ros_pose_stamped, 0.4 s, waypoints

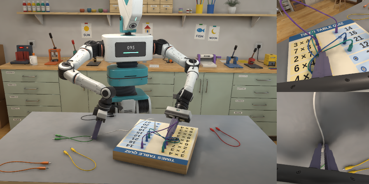R 494 -285 15, -6 -31 -95, 98 -18 0, 10. L 704 52 67, 53 -58 -62, -74 -68 0, 0. Base. Camera 1744 -385 660, -92 25 -30, 26 97 1
right_pose: {position: {x: 0.4937, y: -0.2848, z: 0.0152}, orientation: {x: 0.759, y: 0.631, z: -0.122, w: 0.104}}
right_gripper: {position: 0.0102}
left_pose: {position: {x: 0.7041, y: 0.0523, z: 0.0668}, orientation: {x: 0.824, y: -0.363, z: 0.397, w: 0.175}}
left_gripper: {position: 0.0000}
base: {forward: 0.0000, left: 0.0000, turn_left: 0.000}

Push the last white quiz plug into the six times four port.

right_pose: {position: {x: 0.4939, y: -0.2849, z: 0.0146}, orientation: {x: 0.759, y: 0.631, z: -0.123, w: 0.103}}
right_gripper: {position: 0.0000}
left_pose: {position: {x: 0.7220, y: 0.0720, z: 0.0649}, orientation: {x: 0.825, y: -0.363, z: 0.397, w: 0.174}}
base: {forward: 0.0001, left: 0.0000, turn_left: 0.000}
